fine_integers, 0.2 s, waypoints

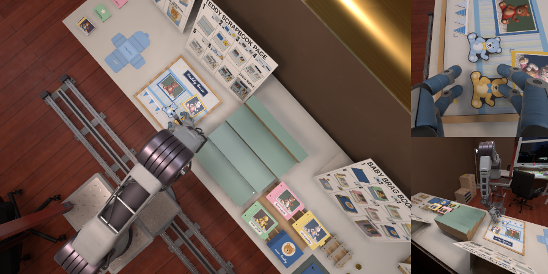R 608 199 38, -1 57 -82, 100 -3 -4, 55, tips 18 -35 147, 18 35 147, -18 40 147, -18 -37 146. Base. Camera 620 -13 1192, 3 6 -100, 75 -66 -1
60808,19947,3809,-19045,-18216,-5605,5492,1842,-3547,14678,1842,3544,14669,-1842,4000,14678,-1842,-3684,14617,0,0,0

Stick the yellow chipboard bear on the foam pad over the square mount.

58939,20100,4203,-19021,-18058,-5412,5526,1842,-3567,14680,1842,3559,14665,-1842,4098,14718,-1842,-3675,14635,1,-7,0
